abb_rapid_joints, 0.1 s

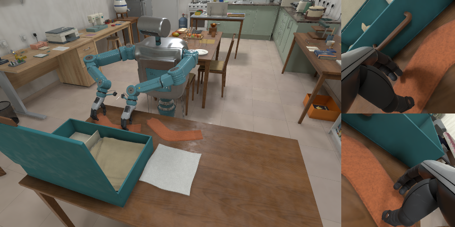R joints 94 53 -97 109 44 -71 82, 572 -264 832, 0 0 -100, 97 -26 0, 47, tips 15 16 124, 21 78 126, 4 78 125. L joints 103 2 -109 77 56 -66 88, 603 -37 832, 0 0 -100, -100 -1 0, 47, tips 15 -16 124, 21 -78 125, 4 -78 125. Torso joints 218. Base. Camera 1361 515 1592, -75 -26 -60, -31 95 -2
T_ROB_R: MoveAbsJ [94.1,53.1,-96.7,109.1,43.9,-70.8,82.1], vmax, fine, tool0;
T_ROB_R: g_MoveTo 47.0;
T_ROB_R: Set_thumb [15.0,15.7,124.2];
T_ROB_R: Set_index [21.2,77.9,125.5];
T_ROB_R: Set_middle [4.1,77.7,125.5];
T_ROB_L: MoveAbsJ [103.1,2.0,-109.0,76.7,56.5,-66.1,88.4], vmax, fine, tool0;
T_ROB_L: g_MoveTo 47.0;
T_ROB_L: Set_thumb [15.1,-16.0,124.3];
T_ROB_L: Set_index [21.2,-77.9,125.2];
T_ROB_L: Set_middle [4.2,-78.1,125.4];
Set_torso [217.7];
Set_base [0.0,0.0,0.0];

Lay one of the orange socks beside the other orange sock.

T_ROB_R: MoveAbsJ [93.6,53.0,-96.8,108.9,43.4,-70.5,82.3], vmax, fine, tool0;
T_ROB_R: g_MoveTo 47.2;
T_ROB_R: Set_thumb [15.2,15.5,124.2];
T_ROB_R: Set_index [21.2,78.2,125.4];
T_ROB_R: Set_middle [4.0,77.8,125.5];
T_ROB_L: MoveAbsJ [102.6,1.9,-109.1,76.4,56.1,-65.8,88.5], vmax, fine, tool0;
T_ROB_L: Set_thumb [15.1,-15.8,123.5];
T_ROB_L: Set_index [21.3,-77.2,125.2];
T_ROB_L: Set_middle [4.1,-78.8,125.4];
Set_base [0.1,0.0,0.0];
